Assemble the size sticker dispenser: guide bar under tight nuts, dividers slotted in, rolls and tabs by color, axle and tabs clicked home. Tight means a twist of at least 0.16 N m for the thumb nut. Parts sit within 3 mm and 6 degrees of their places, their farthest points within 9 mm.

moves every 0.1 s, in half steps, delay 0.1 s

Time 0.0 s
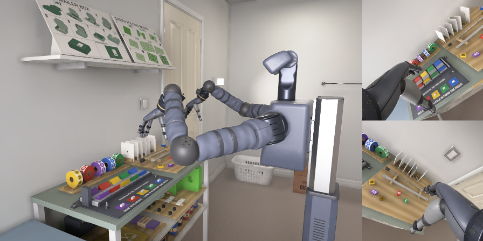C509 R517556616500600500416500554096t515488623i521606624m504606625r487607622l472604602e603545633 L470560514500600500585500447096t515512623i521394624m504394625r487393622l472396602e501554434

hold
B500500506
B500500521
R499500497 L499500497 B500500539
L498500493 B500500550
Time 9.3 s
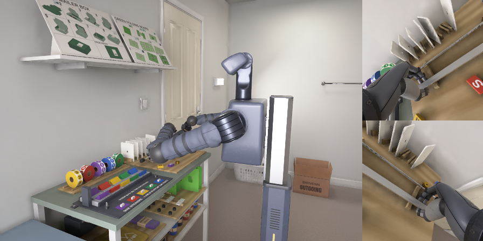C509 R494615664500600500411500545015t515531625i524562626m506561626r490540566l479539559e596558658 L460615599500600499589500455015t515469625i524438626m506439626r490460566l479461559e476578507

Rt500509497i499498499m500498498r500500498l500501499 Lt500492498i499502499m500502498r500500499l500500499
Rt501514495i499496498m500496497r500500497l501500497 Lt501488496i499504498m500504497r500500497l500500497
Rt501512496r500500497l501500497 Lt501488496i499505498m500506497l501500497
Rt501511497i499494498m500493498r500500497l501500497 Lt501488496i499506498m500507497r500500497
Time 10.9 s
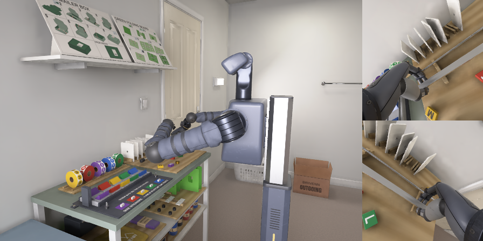C509 R491608655500600500411500545013t515533624i523561625m506561625r490542556l478541551e593558658 L458608589500600500589500455013t515467624i524439625m507439625r490459557l478459551e471575499

R476488403 L476490403
R476494403498502499500 L476492403e486498403
R476494403 L474494403e491494400
R476496401 L474496403e500494401
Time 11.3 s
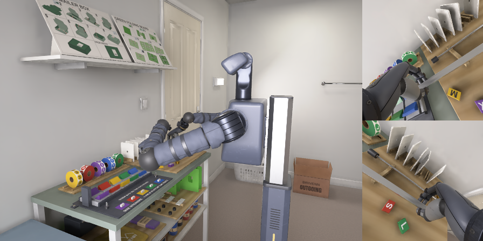C509 R486605634500600500411500545013t515533624i523561625m506561625r489543556l478542551e582563657 L453605569500600500589500455013t515467624i524439625m506439625r490458556l478458550e468576479

R476498401 L476498401e506492401
R476500403 L476500403
R476500403 L476502403
R476500403 L476500403500502500500
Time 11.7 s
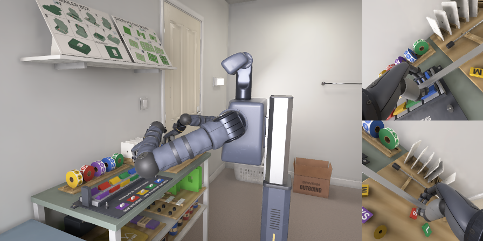C509 R481605613500600499411500546013t515533624i523561625m506561625r489543556l478542551e566569653 L447605548500600500589500455013t515467624i524439625m506439625r490458556l478458550e469575457

R476502403 L476500403
R476502403 L476502403
R476504401e415494451 L476504403
R476504401e414464454 L476506403
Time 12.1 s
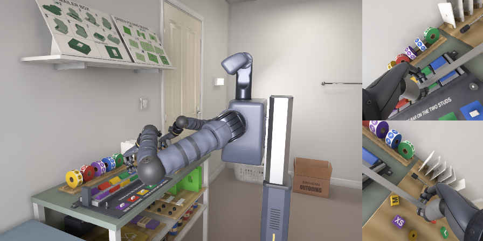C509 R475605592500600500411500546013t515533624i523561625m506561625r489543556l478542551e548574643 L442605527500600500589500454013t515467624i524439625m506439625r490458556l478458550e475571436

R476504403e415448452 L476506403
R477506404e418450443 L476506403
R477508404e424458437 L476508403
R477508404e430468426 L476508403
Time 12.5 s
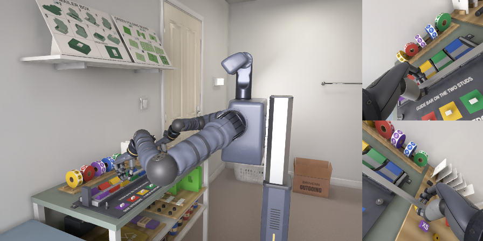C509 R470607571500600500411500546013t515533624i523561625m506561625r489543556l478542551e529565632 L437606506500600500589500454013t515467624i524439625m506439625r490458556l478458550e486563418

R477510406e438472422 L477510406
R477512410e448478423 L477512410
R481512420e459490427 L481512420
R485512438 L485512438
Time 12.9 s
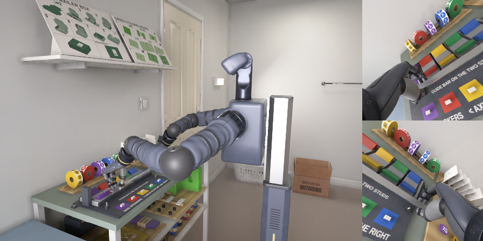C509 R465609551500600500411500546013t515533624i523561625m506561625r489543556l478542551e516559616 L431609485500600500589500454013t515467624i524439625m506439625r490458556l478458550e497554406

R489512456 L489512456
R495510477 L493510477
R499506491 L499508491
hold
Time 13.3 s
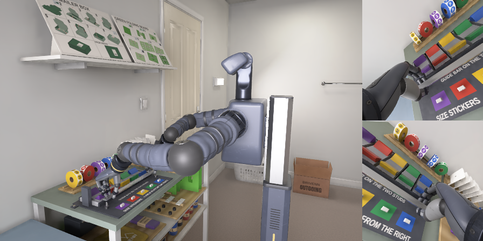C509 R463611540500600500411500546013t515533624i523561625m506561625r489543556l478542551e511560606 L429611475500600500589500454013t515467624i524439625m506439625r490458556l478458550e501550403

R500500500 L500500500
hold
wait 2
R500504500 L500504500
R501508498 L501508498
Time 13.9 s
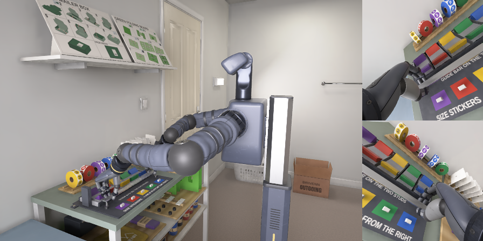C509 R462612540500600500411500546013t515533624i523561625m506561625r489543556l478542551e511560606 L429612475500600500589500454013t515467624i524439625m506439625r490458556l478458550e502550403

R501510498 L501510498
R500510500 L501510498
R500512500 L500512500501500498500
R500512500 L500512500
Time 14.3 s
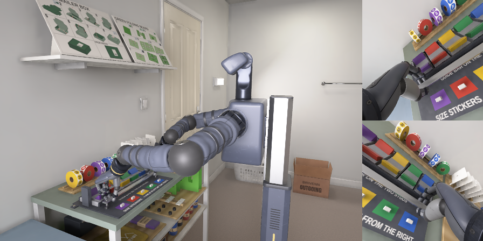C509 R462614540500600499411500545013t515533624i523561625m506561625r489543556l478542551e511561605 L429614474500600500589500454013t515467624i524439625m506439625r490458556l478458550e502550403

R500510500 L502510501
R500506500 L502508501
hold
R500500500 L500500500
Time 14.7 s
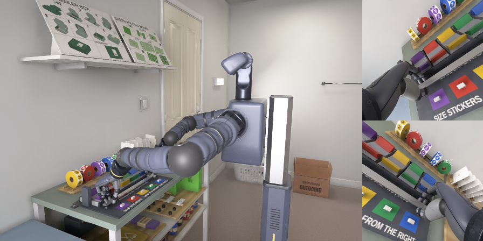C509 R462616540500600500411500546013t515533624i523561625m506561625r489543556l478542551e512562605 L429616474501600500589499454013t515467624i524439625m506439625r490458556l478458550e501551403

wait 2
R500504500t500506499i500497500m500497499 L500502500t500494499i500503499m500503499
R500506500t499500500i500499500m500499500 L500506500t499500500i500501500m500501500
Rt500499500i500502500m500502500 Lt500501500i500498500m500498500
R502500501t500498500i500503500m500503500 L502502501t500502500i500497500m500497500
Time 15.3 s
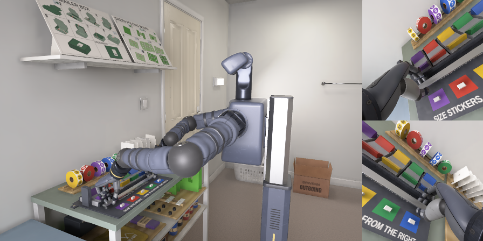C509 R462617540500600500411500546014t515531625i524561626m506561626r489543556l478542551e512562605 L429617474500600500589500454014t515469625i524439625m506439625r490458556l478458550e501551403

R499494502t500497500i500504500m500505500 L500494500t500503500i500496500m500495500
R499482502i500504500 L499484502
R500464500i500502500m500503500r500499502l500499501 L499464502m500497500r500501501l500501501
R500454500r500499504l501498504 L502454501i500499500r500503503l500501503
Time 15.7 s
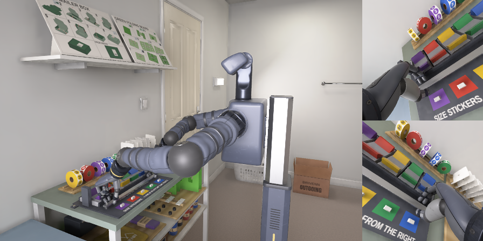C509 R462615540500600500411500545022t515528625i524565626m506565626r489543556l478542551e512561605 L429615474501600500589499454022t515472625i524435625m506435625r490458556l478458550e501550403

R502468501r500498507l501497504 L503466499r500502506l501502506
Rl501499505
R500500500 Lr500500503l500500502
Rr500500502l500500503 Lr500500502l500500502
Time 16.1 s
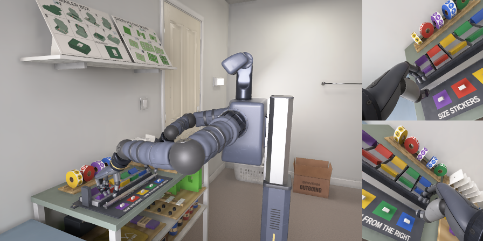C509 R463609540500600499411500546023t515528625i524566626m506567626r490540562l478539555e511558606 L429609474501600500589499454023t515472625i524434625m506434625r490460562l479461556e502549402

R500496500r500500502 L501500503t500504500i500496500m500497500r500500502l501501502
R501482504r500500502l500500502 L509494518500504500500t500509500i500491500m500491500r500500502l501501503
R503464516r500500502l501500501e503488511 L519488538500510500500r500500502
R507454547l501500501e514478545 L537488567500516500500
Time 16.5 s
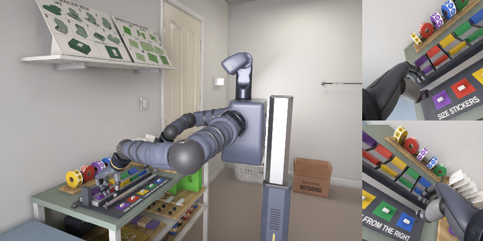C509 R462607540500600499411500546023t515528625i524566626m506567626r490540565l478539558e511557606 L429608476501600500588499453031t515476625i524430625m506430625r490460564l479461558e502549403

R511450580500498500500e529476571 L550490591499522502500r500500501
R518450605 L559492608499526502500
R524454618500498500500 L562496616500528500500
R529462620 L564500616501530498500e446546554
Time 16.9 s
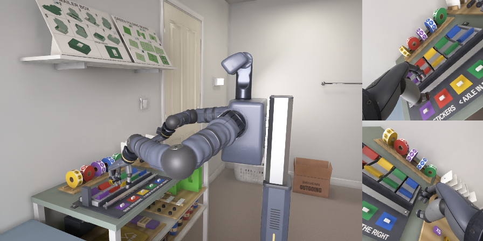C509 R465597555500600500411500545023t515528625i524566626m506567626r490540566l479539559e517552620 L439606493500600500580500440041t515481625i524425625m506425625r491460566l479461559e496555407

R532464618501498498500 L563500614500530500500e443544563
R536466620501498498500 L563502614500528500500
R538468618500496500500 L563502614500528500500
R543470618 L565502615500530500500
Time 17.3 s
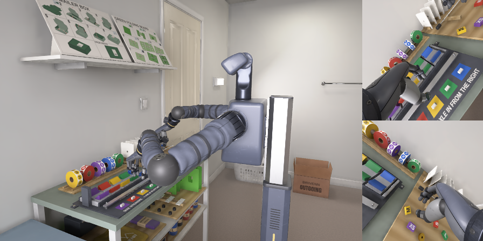C509 R471589581500600500410500543023t515528625i524566626m506567626r490540566l479539559e534547641 L453607518500600499565499424041t515481625i524425625m506425625r491460566l479461559e484565421

R550472616 L563502614500530500500
R552474615501498498500 L563506614500528500500
R555474613 L563504614500528500500e465528611
R560474611500498500500 L563504614501528498500e472520615
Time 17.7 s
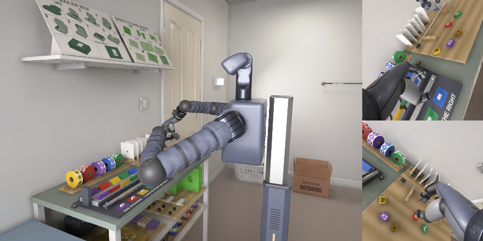C509 R482583606500600500409500542023t515528625i524566626m506567626r490540566l479539559e559545655 L466607543500600499547499412041t515481625i524425625m506425625r491460566l479461559e474575443

R565476608500498500500 L563504614503528499500e480516616
R565478602500498500500 L563506614502528501500
R562480592500498500500 L561504613502528501500
R550484572 L561506609500528500500
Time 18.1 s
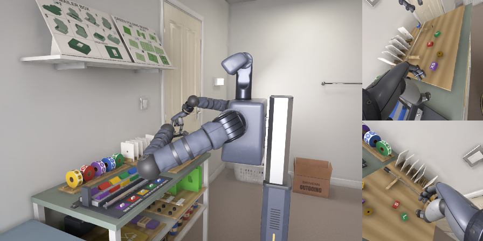C509 R495578629500600500408500540023t515528625i524566626m506567626r490540566l479539559e587543660 L480608568500600499528499404041t515481625i524425625m506425625r491460566l479461559e469579468

R534490549 L555506601502526501500
R518494527 L543504578502520501500
R508498513 L530502554502514501500
L515500530502508501500
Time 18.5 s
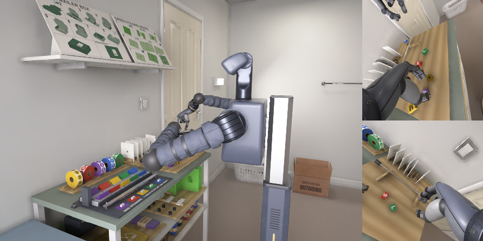C509 R503575641500600500408500540023t515528625i524566626m506567626r490540566l479539559e600542659 L492610589500600499509499400041t515481625i524425625m506425625r491460566l479461559e471580490

L506500513501504498500
L501500503
L500500500
hold
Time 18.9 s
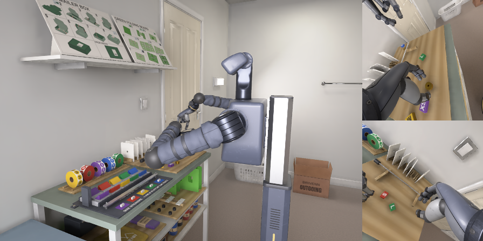C509 R503575642500600500408500540023t515528625i524566626m506567626r490540566l479539559e601542659 L494610594500600499505499400041t515481625i524425625m506425625r491460566l479461559e472579495

L500500500
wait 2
L502514501502500501500t500494500i500504500m500504500
L501528503i500505500m500505500
L499532502t500494500i500505500m500505500
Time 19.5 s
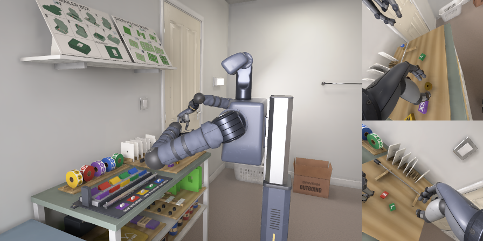C509 R503575642500600500408500540023t515528625i524566626m506567626r490540566l479539559e601542659 L494612594500600500505500400036t515478625i524427625m506427625r491460566l479461559e472580494

L500528500t500495500i500505500m500505500
L501518498t500495500i500505500m500505500
L500508500t500495500i500505500m500505500
L500502500t500495500i500505500m500505500
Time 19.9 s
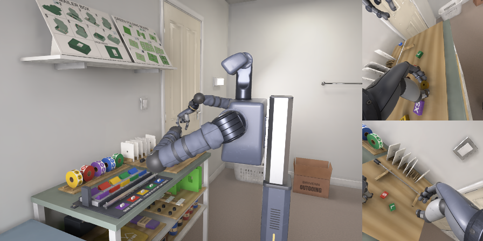C509 R503575642500600500408500540023t515528625i524566626m506567626r490540566l479539559e601542659 L494617594500600500505500400023t515472625i524434625m506434625r491460566l479461559e474583494

Lt500495500i500505500m500505500
Lt500498499i500501499m500501499
Lt501490497i499504499m500504498r500499499l500499499
L499498497t502482494i498507498m500507497r500500497l500500498
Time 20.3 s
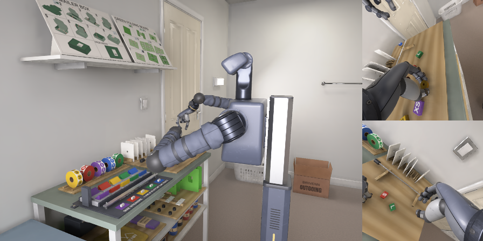C509 R503575642500600500408500540023t515528625i524566626m506567626r490540566l479539559e601542659 L494617594500600500505500400019t515470625i524436625m506436625r491460566l479461559e474583494

L496486492t502478492i498510497m500510496l501500497
L491472482499498502500r500500497l501500497
L475466456501494503500i498512496m500511496r500500497e480482458
L458468425500490500500l500500498e477482425
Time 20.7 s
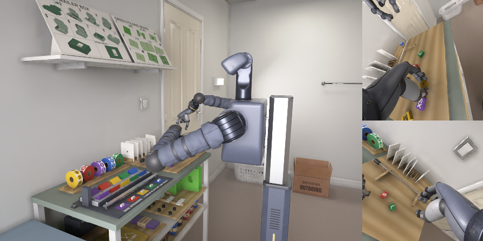C509 R503575642500600500408500540023t515528625i524566626m506567626r490540566l479539559e601542659 L493613591499600500506500400016t515467624i524436626m506436625r491460562l479461556e473582492

L446476402501488498500r499500497l500500498e479484400
L442484390501488498500
R501498498 L439488387500488500500t502480493r500499497l500499498
L440492389498488499500
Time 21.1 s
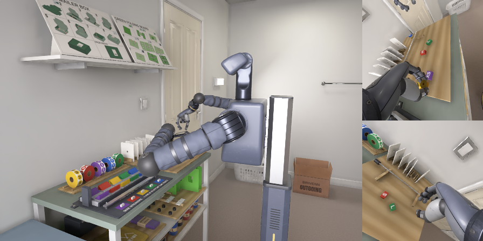C509 R503575641500600500408500540023t515528625i524566626m506567626r490540566l479539559e601542659 L481609570500600501515501401016t515468624i524437625m507436625r490460559l479461554e469579472

L440496389498486499500
L439498387498486499500r499499499l500499499
L439498387500486500500
L439500387500486500500
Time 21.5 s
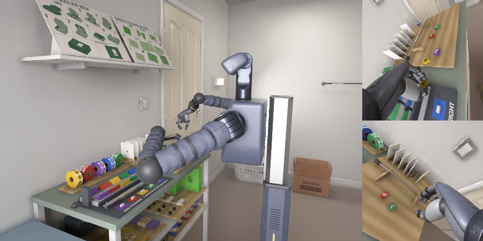C509 R503575641500600500408500540023t515528625i524566626m506567626r490540566l479539559e601542659 L468608546500600500525500403016t515468624i524437625m507436625r490459557l479459552e472574446

L439502387498488499500r500499499l500499499
L440502389498488499500e548452406
L438502389500486500500
L439502387500486500500
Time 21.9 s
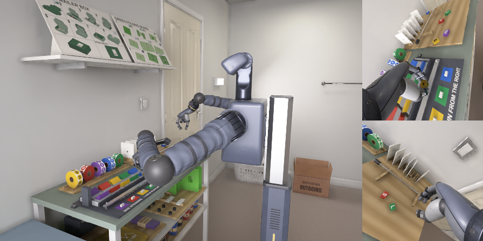C509 R503575641500600500408500540023t515528625i524566626m506567626r490540566l479539559e601542659 L455608522500600500534501406016t515468624i524437625m507436625r490458556l478458551e482566424

L439502387498486499500
L438504389498486499500
L438506389500486500500
L440504389499486502500
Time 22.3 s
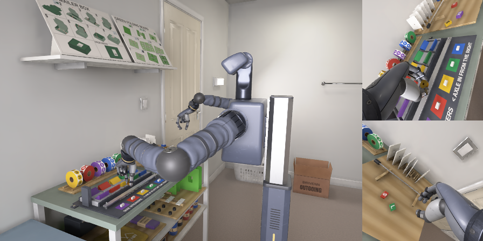C509 R503575641500600500408500540023t515528625i524566626m506567626r490540566l479539559e601542659 L441609497500600500544500410016t515468624i524437625m507436625r490458556l478458551e493557410

L443504392497488501500
L446504402500488500500
L457504422500490500500
L472504446
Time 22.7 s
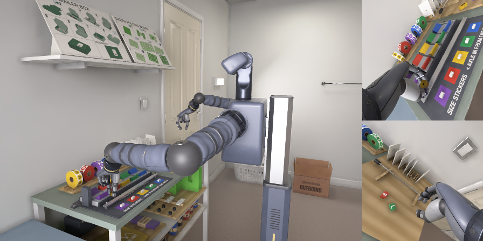C509 R504575641500600500408500540023t515528625i524566626m506567626r490540566l479539559e601542659 L429609475500600500552501415016t515468624i524437625m507436625r490458556l478458551e500550404

L484502472498496499500
L492500487
hold
hold
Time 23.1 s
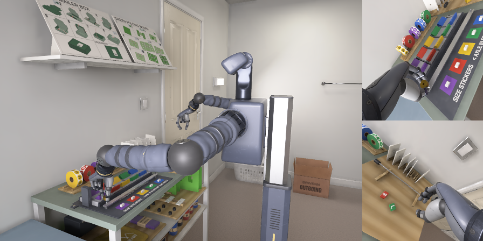C509 R503575641500600500408500540023t515528625i524566626m506567626r490540566l479539559e601542659 L426610469500600500554500416016t515468624i524437625m507436625r490458556l478458551e501549403

hold
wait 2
L501504496504500499500
L502508494
L502512494504500499500
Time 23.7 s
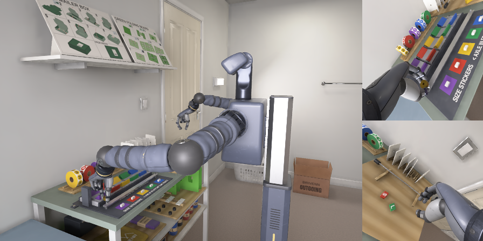C509 R503575641500600500408500540023t515528625i524566626m506567626r490540566l479539559e601542659 L426611469500600501554501416016t515468624i524437625m507436625r490458556l478458551e501549403

L503514499
L500512500
L500510500500506500500
L500506500498530499500
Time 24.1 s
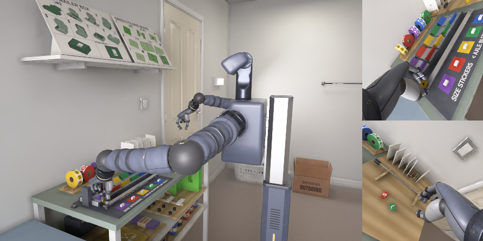C509 R503575641500600500408500540023t515528625i524566626m506567626r490540566l479539559e601542659 L426613468500600503554502416016t515468624i524437625m507436625r490458556l478458551e502549403

L500502500498558499500
L498504499500588500500e451538538
L498504499500608500500
L498502499498618499500
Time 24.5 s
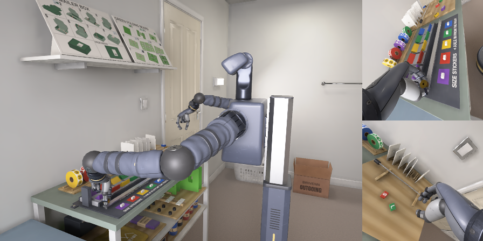C509 R504575641500600500408500540023t515528625i524566626m506567626r490540566l479539559e601542659 L426613468501600502508502400016t515468624i524437625m507436625r490458556l478458551e496555407

L498504499499618497500
L497504501499618497500t502481493m499511495r500499500
R500500500500498500500 L497502501498612499500
L498502499498572499500
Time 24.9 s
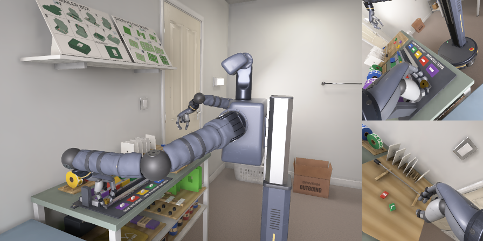C509 R504575641500600500408500540023t515528625i524566626m506567626r490540566l479539559e601542659 L426613469502600501429502429016t515468624i524437625m506437625r490457556l478458551e479563426

hold
hold
hold
Lt501485495i499509497m500508497
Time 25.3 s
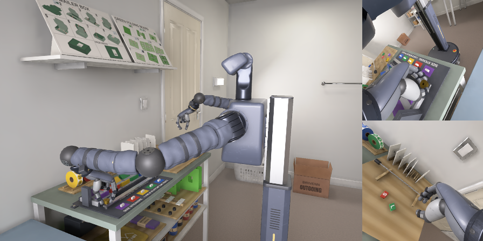C509 R504575641500600500408500539023t515528625i524566626m506567626r490540566l479539559e601542659 L426613469502600500416502446016t515468624i524437625m506437625r490457556l478458551e474563433

Lt500495499i500503499m500503499
Lt500501500i500499500m500499500
Lt500502500i499498500m500498500
Lt500503500i499497500m500497500
Lt500504500i500496500m500496500
L500500500t500509500i500491500m500491500r500501502l500502504
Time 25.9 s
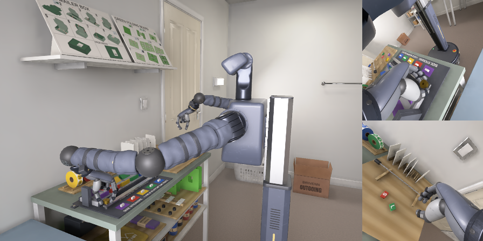C509 R504575641500600500408500539023t515528625i524566626m506567626r490540566l479539559e601542659 L426613469502600500416502446021t515470624i524434625m505434625r490457556l478458551e474563433

Li500493500m501492500r500502506l500501503
Li500496500m501496500r500501504l501502505
Ll501500503
L502500501m500501500r500500502l500500503
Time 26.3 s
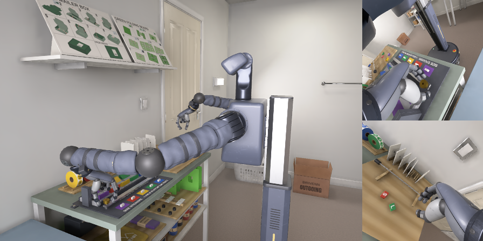C509 R503575641500600500408500539023t515528625i524566626m506567626r490540566l479539559e601542659 L426614469502600499416502446038t515479624i524426625m506426625r490459561l478460555e474563433

L512500508501502503500l500500502
L524500516r500500502
L520500528501500503500r500500502l500500501e508498488
L509500535r500500502l500500501
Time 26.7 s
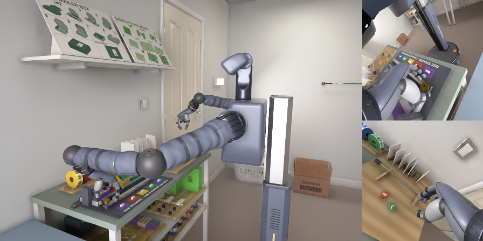C509 R503575641500600500408500539023t515528625i524566626m506567626r490540566l479539559e601542659 L428614470501600500416501446039t515480624i524426625m506426625r490459563l478460558e476564431

L516500535r500500502
L531500527t500492500
L539500505t502491500r500501501l501500501
L535500482t503492500r500501501
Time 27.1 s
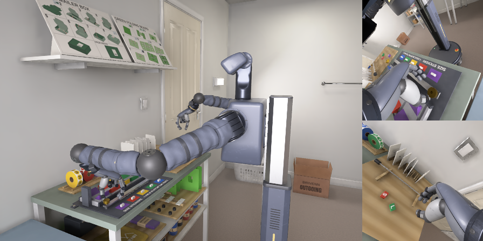C509 R503575642500600500408500539023t515528625i524566626m506567626r490540566l479539559e601542659 L431614477500600500416500446043t512484624i524426625m506427625r490459565l478460559e476564430

L520500467t504494499l501501501
L501502460t504499500
L482502466t504502500
L467502480t502505501
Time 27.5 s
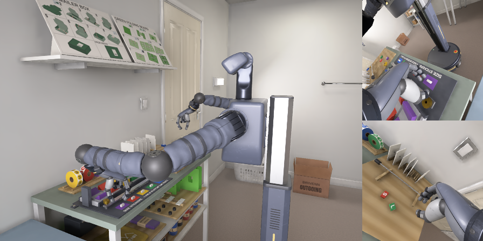C509 R504575641500600500408500539023t515528625i524566626m506567626r490540566l479539559e601542659 L436613472500600500416500446031t515472623i524426625m506427625r490460566l479461560e480563424

L463502502t500507501
L467500523t498508501
L483500537t494508501
L500500544t490505501
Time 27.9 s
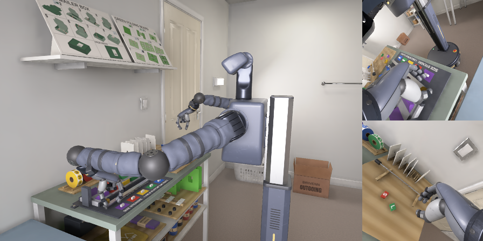C509 R504575641500600500408500539023t515528625i524566626m506567626r490540566l479539559e601542659 L430614470501600500416501446036t525478624i524426625m506427625r490460566l479461560e477563429

L521502539t490497500
R503500503 L537502523t492491499
R503498499 L540500494t497489499e520492467
L530498472t501491499
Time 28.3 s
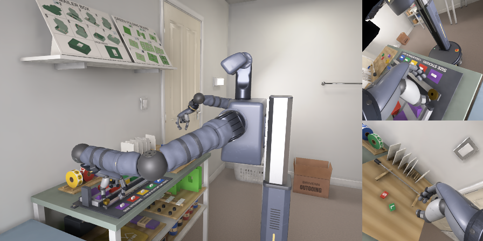C509 R503575642500600500408500539023t515528625i524566626m506567626r490540566l479539559e601542659 L432614477500600500416500446045t510486625i524426625m506427625r490460566l479461560e477565430

L510500463t504494499
R500500500 L491502463t506499500
L473504474t506504501
L461504489t505509502
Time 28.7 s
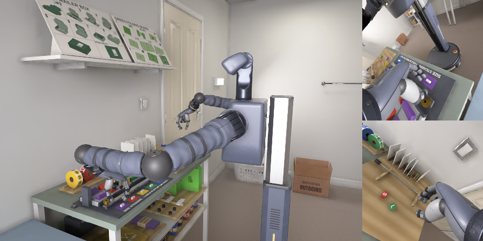C509 R504575642500600500408500539023t515528625i524566626m506567626r490540566l479539559e601542659 L436613471500600500415501447029t512470622i524426625m506427625r490460566l479461560e480563424

L463504511t501512502
L471502530t496513502
L490502541t491511502
L511502544t490506501
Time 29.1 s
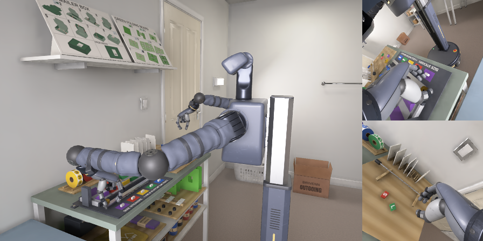C509 R503575641500600500408500539023t515528625i524566626m506567626r490540566l479539559e601542659 L430614471501600500416501445039t525480624i524426625m506427625r490460566l479461560e477563429

L530502531t490496500
L539502509t495490499
L534500482t499489499
L522498465t503490500
